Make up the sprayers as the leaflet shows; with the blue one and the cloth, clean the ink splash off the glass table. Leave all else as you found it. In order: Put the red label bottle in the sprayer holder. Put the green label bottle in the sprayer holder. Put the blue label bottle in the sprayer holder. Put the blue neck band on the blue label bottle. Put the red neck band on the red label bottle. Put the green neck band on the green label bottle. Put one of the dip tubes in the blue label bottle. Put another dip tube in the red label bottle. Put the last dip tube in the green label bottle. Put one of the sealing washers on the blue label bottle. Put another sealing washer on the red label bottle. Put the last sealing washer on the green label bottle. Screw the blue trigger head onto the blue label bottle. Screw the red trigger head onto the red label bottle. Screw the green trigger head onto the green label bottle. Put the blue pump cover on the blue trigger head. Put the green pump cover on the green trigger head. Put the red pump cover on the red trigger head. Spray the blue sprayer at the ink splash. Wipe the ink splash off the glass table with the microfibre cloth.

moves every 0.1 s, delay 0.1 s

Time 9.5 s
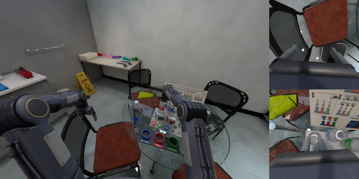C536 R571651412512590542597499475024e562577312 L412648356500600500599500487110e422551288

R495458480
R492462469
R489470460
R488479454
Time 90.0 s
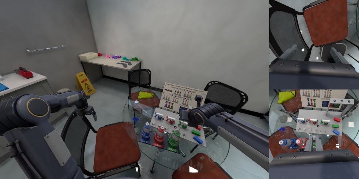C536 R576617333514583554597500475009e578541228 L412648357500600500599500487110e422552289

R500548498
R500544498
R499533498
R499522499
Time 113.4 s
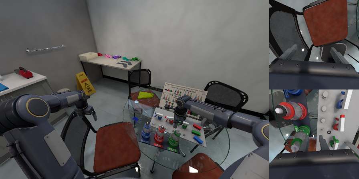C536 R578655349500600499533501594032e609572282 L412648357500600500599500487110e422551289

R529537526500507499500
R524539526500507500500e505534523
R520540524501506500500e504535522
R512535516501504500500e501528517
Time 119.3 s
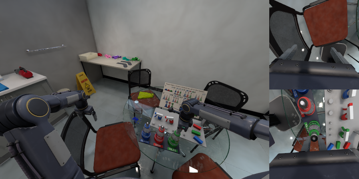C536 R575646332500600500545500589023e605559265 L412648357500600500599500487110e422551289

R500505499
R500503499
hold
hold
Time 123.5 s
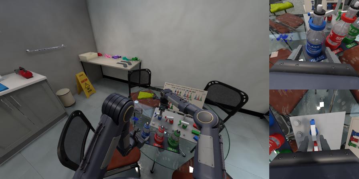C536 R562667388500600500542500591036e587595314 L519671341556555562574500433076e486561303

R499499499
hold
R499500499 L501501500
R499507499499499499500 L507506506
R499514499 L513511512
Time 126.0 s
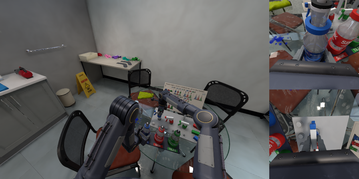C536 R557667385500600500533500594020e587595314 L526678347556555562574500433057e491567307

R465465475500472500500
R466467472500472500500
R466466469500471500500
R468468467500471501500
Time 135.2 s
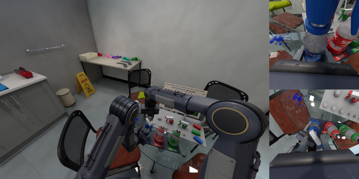C536 R524635346500600500598500520040e565550284 L526677347556555562574500433057e491567307

R500499499500441500500
R500499499500440500500
R500500499500441500500
R499500498500441500500
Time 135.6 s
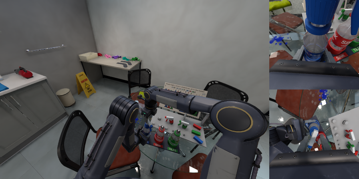C536 R524635346500600500547500588040e570552287 L526677347556555562574500433057e491567307

R499499499500441500500e513509509
R500499499501440500500
R500500499501440499500
R499500499500441499500
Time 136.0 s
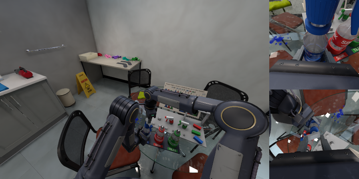C536 R525635346500600501473499596040e574555289 L526677347556555562574500433057e491567307

R499499500500441500500
R500499499500441500500
R500500499500441500500
R500503499500442500500
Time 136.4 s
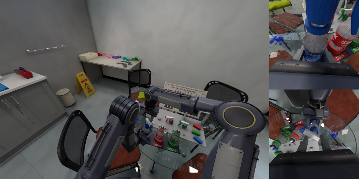C536 R524635346500600500405500532040e579560293 L526677347556555562574500433057e491567307

R500510499501447500500e513517512
R499517499501455500500e513520515
R499521499500465500500e509518514
R499519499500476500460e505513510
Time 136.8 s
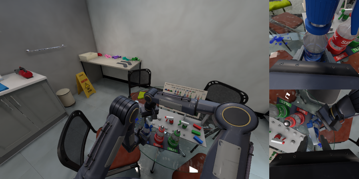C536 R524640346500600500404500471040e583565296 L526678347556555562574500433057e491567307

R499510499
R500502499500497500500
hold
hold
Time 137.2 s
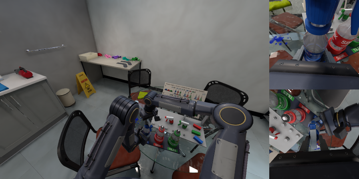C536 R524644346500600500410500456021e585568299 L526677347556555562574500433057e491567307

hold
R499500499500505500500
R499500499500517500500
R499500499500530500500
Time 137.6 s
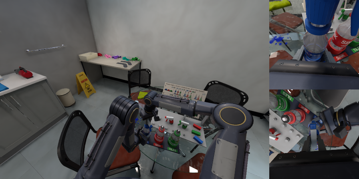C536 R524644346500600500406500466020e584567299 L526677347556555562574500433057e491567307

R499501499500544500500
R499501499500553500500
R499501499500556500500
R499501499500556500500
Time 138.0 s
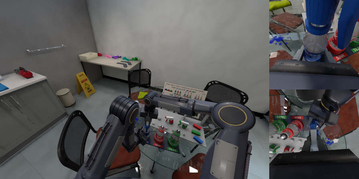C536 R524644346500600501403500526020e581564297 L526677348556555562574500433057e491567307

R499501499500557500500
R499501499500558501500
R499501499500558501500e491493495
R499501499500556501500
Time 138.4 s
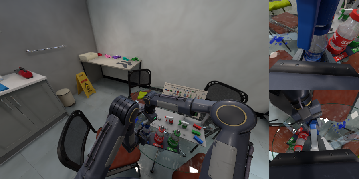C536 R525644346500600501455500589020e576559294 L526677348556555562574500433057e491567307

R499501499500556501500
R499501499500557501500
R499501499500556501500
R499501499500557501500
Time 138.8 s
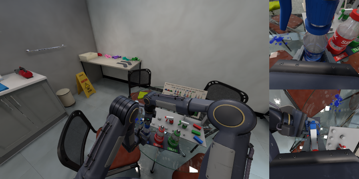C536 R525644346500600500545500589020e571555290 L526677348556555562574500433057e491567307

R499501499500556501500
R499501499500556501500
R499501499500557501500
R499501499501556501500
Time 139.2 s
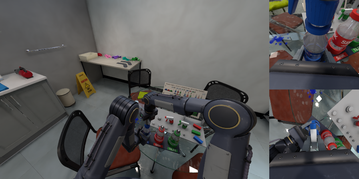C536 R525644346500600500596500526020e565552288 L526677348556555562574500433057e491567307

R499501499501556501500
R499501500500557501500 L500499499500500499500
R499501500500556501500e489497497
R499501499501557501500
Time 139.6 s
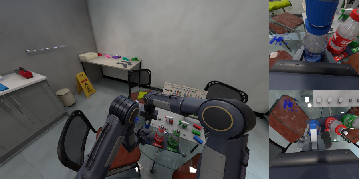C536 R525644346500600500585500447020e559550286 L526677348556555562574500433057e491567307

R499501499501557501500
R499501499501556501500
R499501500501557500500
R499501500501556500500
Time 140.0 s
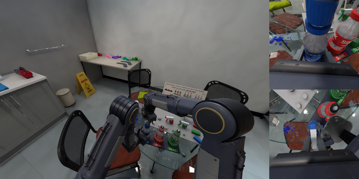C536 R524645346500600500517500401020e553548283 L526677348556555562574500433057e491567307

R500501500501556501500
R500501499501557501500
R500501499501557500500
R499501499500553500500e485500497
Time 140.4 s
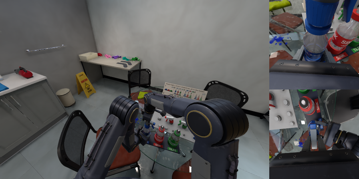C536 R524645346500600500448500415020e548548282 L526677348556555562574500433057e491567307

R499501499500543500500
R500501499500531500500e482500496
R500501499501515500500
hold
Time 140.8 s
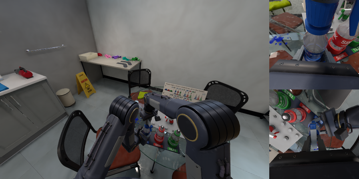C536 R525645346500600500410500456020e540547279 L526678348556555562574500433057e492567307

hold
R500501499500500500520
hold
hold
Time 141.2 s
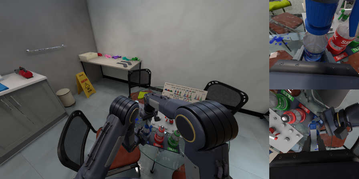C536 R524645346500600500410500457020e540547279 L526678347556555562574500433057e492567307

hold
hold
hold
R499498499500498500500
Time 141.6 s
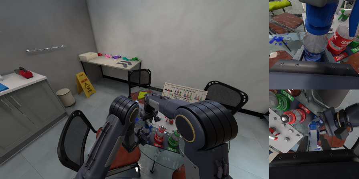C536 R524645346500600500410500457040e540548279 L526677347556555562574500433057e491567307

R500489499500491500500e498499496
R500479499500482500500e500496492
R499477499500470500500
R500480499500459500500
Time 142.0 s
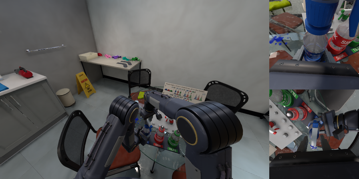C536 R524640346500600500419500441040e540547278 L526677347557554562574500433057e491567307

R501488499500451500500
R500495499501447500500
R500499499501444500500
R500500499500444499500
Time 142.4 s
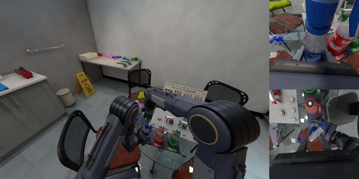C536 R524636346500600501479501402040e547545277 L526677347556555562574500433057e491567307

R500500499500442499500
R499499499500443500500
R500499499500443500500
R500499499500442500500
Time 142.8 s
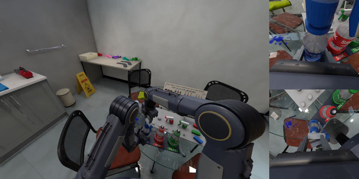C536 R524636346500600501567501426040e555546280 L526677347556555562574500433057e491567307

R500500499500442500500
R500500500500445500500
R500506499500447499500
R499514499500451499500
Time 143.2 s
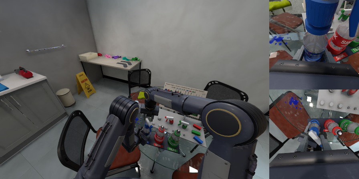C536 R524637346500600500600500498040e560548283 L526677347556555562574500433057e491567307

R499520499500459500500
R500521499500471500460
R500515499500483500500
hold
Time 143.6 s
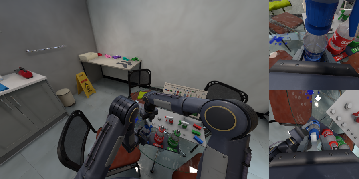C536 R524645346500600500590500543040e562551287 L526677347556555562574500433057e491567307

R500500499
hold
hold
R500499499501501500500
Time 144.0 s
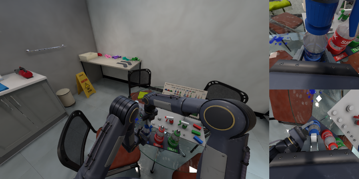C536 R524645346500600500590500544020e562551287 L526677347557555562574500433057e491567307

R500500499501511500500
R500500499500525500500 L499499499500500500500
R499500499500540500500
R499501499500553500500
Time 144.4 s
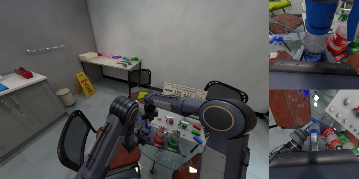C536 R524645346500600500599500511020e560550286 L526677347557555562574500432057e491567307

R499501499500559500500
R500501499500561500500
R500501499500560500500
R500501499500560501500
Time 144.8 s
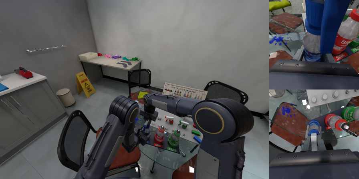C536 R524645346500600501579500439020e555549284 L526677347557555562574500432057e491567307

R499501499500560501500
R499500499500560500500
R499500499500552500500
R499500499500541501500
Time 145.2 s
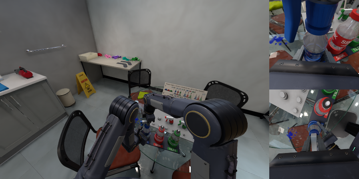C536 R524645346500600501497501400020e546547281 L526677347557555562574500432057e491567307

R500500499500531501500
R500500499500525501500
R499500499500519500500
R499499499500514500500
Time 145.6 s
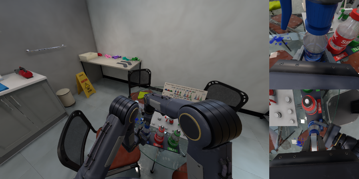C536 R524645346500600500459501409020e542547280 L526678347556555562574500432057e491567307

R499499499500508501500
R500500499500504501500
hold
R500500499
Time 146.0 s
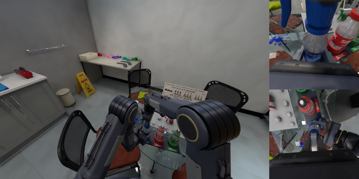C536 R524645346500600501454501411020e541547280 L526677347557555561573500431058e491567308

L500499500500498500519
hold
hold
hold
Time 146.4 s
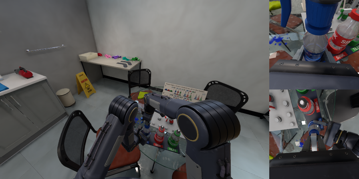C536 R524645346500600500454500411020e542547280 L526677347557555561573500432059e491567308

hold
hold
hold
R500500499500495500500
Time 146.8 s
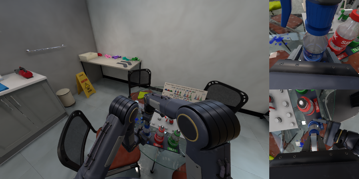C536 R524645346500600501453500412020e541547280 L526677348557555562574500433077e491567307

R500500499500488500500
R500500499500485500500
R500500499500486499518
R500500499500491500500
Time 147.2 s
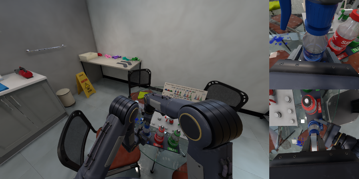C536 R524645346500600501470501405020e543547280 L526677348556555562574500433077e491567307

R501500499500496500500
L500499499
hold
hold
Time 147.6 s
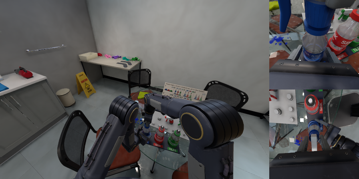C536 R524645346500600501473500404038e544547280 L526677348556555562574500433077e491567307

hold
hold
R499486499 L493493492
R501473500 L487487485
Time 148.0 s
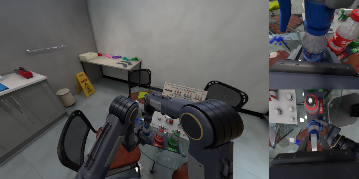C536 R524645346500600500473500404038e544547280 L526677347556555562574500433077e491567307

R507471502500496499500 L485483478501499500500
R515479507499489499500 L488484475501498499500
R524491512497474498500 L499487473502495498500
R531502516496459497497 L512491472502493498500
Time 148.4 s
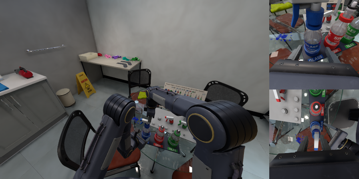C536 R529635349501600500485500401038e547546278 L520671338555554564576500435077e488561303

R536510517495450497500 L526495477503492499500
R539514518494444497500 L537498483503490498500
R539516519493443498500 L542499493503490498500
R538517519492443498500 L542500500503490498500
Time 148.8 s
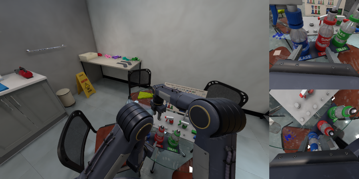C536 R546640358508599494565490424035e556552290 L535669330547549574584500446077e504562287

R537518519491443499500 L534501504502493499500
R537519518490442500500 L524502505501496499500
R536520518489443501500 L512501504
R536520518487443501500
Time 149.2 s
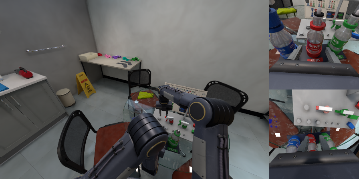C536 R560647365515598490598484489035e562559298 L546670332542547578588500453077e510565282

R535520517486444502500
R534522517486444502500
R533523516486447503500
R530524515486453503500
